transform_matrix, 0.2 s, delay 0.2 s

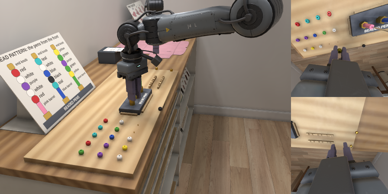R 300 -333 149, 0 0 -100, 22 -98 0, 26. L 288 147 127, 0 0 -100, -46 -89 0, 15. Base. Camera 65 935 502, 21 -88 -42, -98 -21 -4
right matrix: 0.976 0.216 0.002 0.300 0.216 -0.976 -0.002 -0.333 0.001 0.002 -1.000 0.149; gripper: 0.026
left matrix: 0.886 -0.465 0.004 0.288 -0.465 -0.886 -0.001 0.147 0.004 -0.001 -1.000 0.127; gripper: 0.015
base: 0.000 0.000 0.000

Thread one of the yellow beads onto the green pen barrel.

right matrix: 0.976 0.216 0.002 0.301 0.216 -0.976 -0.003 -0.333 0.001 0.003 -1.000 0.150
left matrix: 0.885 -0.465 -0.001 0.299 -0.465 -0.885 -0.003 0.082 0.001 0.003 -1.000 0.190; gripper: 0.011
